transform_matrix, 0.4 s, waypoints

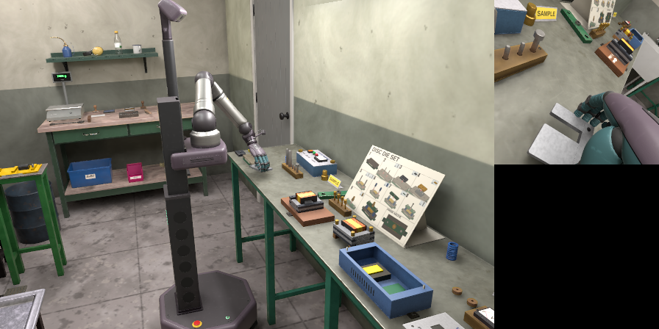R 386 185 905, 3 -1 -100, 31 -95 2, 74, tips 15 1 125, 21 90 125, 4 91 125, -12 91 122, -28 91 109. Base. Camera -168 -1754 1625, 22 92 -33, 97 -25 -4
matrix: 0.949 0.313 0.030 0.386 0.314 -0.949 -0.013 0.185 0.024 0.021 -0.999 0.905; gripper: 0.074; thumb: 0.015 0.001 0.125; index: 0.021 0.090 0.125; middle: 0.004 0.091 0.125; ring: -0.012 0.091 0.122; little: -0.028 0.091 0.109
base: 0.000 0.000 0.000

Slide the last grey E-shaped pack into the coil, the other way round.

matrix: 0.879 0.475 0.034 0.397 0.475 -0.880 0.000 0.106 0.029 0.016 -0.999 0.969; gripper: 0.060; thumb: 0.017 0.035 0.122; index: 0.021 0.071 0.124; middle: 0.004 0.081 0.124; ring: -0.012 0.088 0.122; little: -0.028 0.090 0.109
